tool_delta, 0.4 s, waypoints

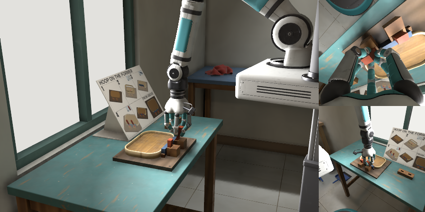R 68 503 1299, 0 100 0, -92 0 40, 4, tips 0 -17 149, 14 3 145, 4 5 140, -6 4 141, -17 -1 145. Camera 582, 0 29 96, 100 1 0

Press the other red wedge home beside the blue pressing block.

R500501524500500500502t500528482i471502480m490486488r514485485l528504481
